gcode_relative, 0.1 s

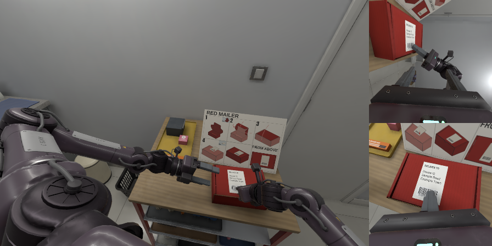R 536 87 946, 36 45 -82, 79 -62 0, 0. L 429 187 1065, 51 -82 -26, 14 -22 97, 80. Base. Head 40 38. Camera 120 57 1571, 60 51 -62, 64 -76 0

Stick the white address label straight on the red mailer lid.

T1 G91 G1 X0.3 Y0.1 Z2.3 A0.0 B0.0 C0.0 S0.1
T2 G91 G1 X0.2 Y0.3 Z-0.1
